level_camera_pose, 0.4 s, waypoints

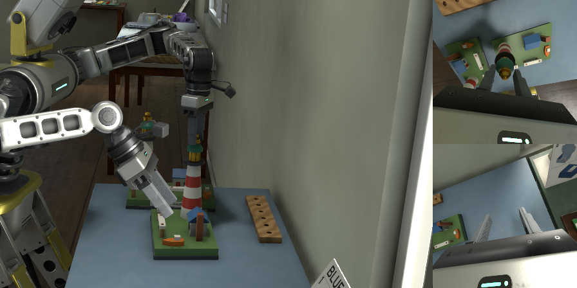R -66 477 1214, 62 79 -2, -4 0 -100, 60. L -25 476 1697, 0 100 -1, -37 0 -93, 38. Base. Camera 728, 2 28 96, 100 -6 0
R484619553562579498496500400060 L494619674500600499463500407038 B500500500

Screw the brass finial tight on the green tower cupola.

L494619674500600500545500411038
